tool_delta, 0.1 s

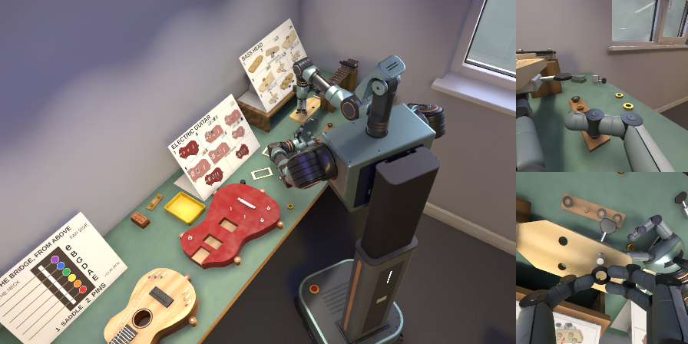R 136 1322 1578, 0 100 0, -18 0 -98, 15, tips 0 -19 130, 12 15 131, -12 11 130. L 205 1415 1495, 87 5 49, 48 9 -87, 55, tips 0 -28 107, 12 -100 131, -12 -100 131. Base. Camera 1497, -4 74 67, 100 6 0

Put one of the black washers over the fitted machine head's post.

R508500503501502500485t500503499i500496499m500498499 L500500500500500501499t500500500i500499500m500500500 B500500500
